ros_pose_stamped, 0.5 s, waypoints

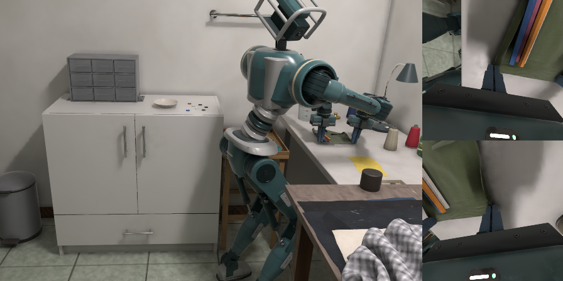R 483 -15 779, -15 4 -99, 94 -30 -16, 2. L 316 32 788, 0 -1 -100, 95 -30 0, 1. Base. Camera -842 -1400 1416, 36 87 -35, 93 -37 4
right_pose: {position: {x: 0.4827, y: -0.0146, z: 0.7792}, orientation: {x: -0.804, y: -0.590, z: 0.048, w: 0.063}}
right_gripper: {position: 0.0020}
left_pose: {position: {x: 0.3161, y: 0.0315, z: 0.7876}, orientation: {x: 0.807, y: 0.590, z: -0.001, w: 0.003}}
left_gripper: {position: 0.0013}
base: {forward: 0.0000, left: 0.0000, turn_left: 0.000}

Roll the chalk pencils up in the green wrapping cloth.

right_pose: {position: {x: 0.4707, y: -0.0722, z: 0.7792}, orientation: {x: -0.806, y: -0.591, z: 0.029, w: 0.037}}
right_gripper: {position: 0.0000}
left_pose: {position: {x: 0.3060, y: -0.0268, z: 0.7856}, orientation: {x: 0.808, y: 0.589, z: -0.001, w: 0.001}}
left_gripper: {position: 0.0000}
base: {forward: -0.0005, left: -0.0001, turn_left: 0.000}
